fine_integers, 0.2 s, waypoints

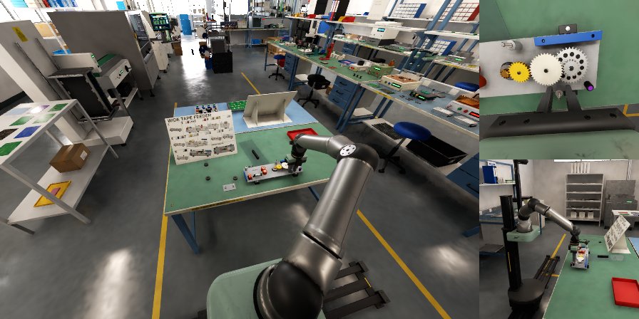R 582 -320 846, 0 0 -100, 2 -100 0, 24. Base. Camera 13 132 1567, 70 -16 -70, -22 -98 0
58178,-32038,84625,31386,296,-18,2440,0,0,0

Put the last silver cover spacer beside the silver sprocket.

58188,-32031,84722,31383,297,-15,2801,4,-17,0
